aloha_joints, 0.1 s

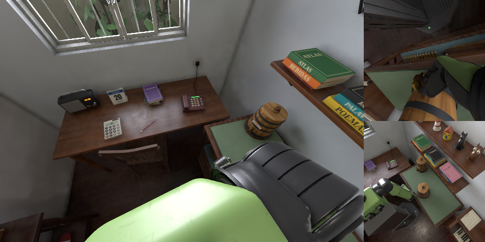R joints -25 18 82 -103 -30, 3 -356 857, -89 -46 -7, 1 13 -99, 8, tips 15 31 124, 15 62 125, 6 45 63, -11 43 56. Torso joints 913. Base. Camera 114 -29 1655, 50 -22 -84, -41 -91 0
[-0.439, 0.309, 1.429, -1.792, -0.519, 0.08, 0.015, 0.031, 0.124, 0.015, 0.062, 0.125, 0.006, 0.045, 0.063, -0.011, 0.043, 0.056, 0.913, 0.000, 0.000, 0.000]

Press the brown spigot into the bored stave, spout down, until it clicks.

[-0.440, 0.310, 1.429, -1.791, -0.520, 0.00, 0.017, 0.048, 0.118, 0.019, 0.046, 0.120, 0.006, 0.045, 0.063, -0.011, 0.043, 0.056, 0.913, 0.000, 0.000, 0.000]
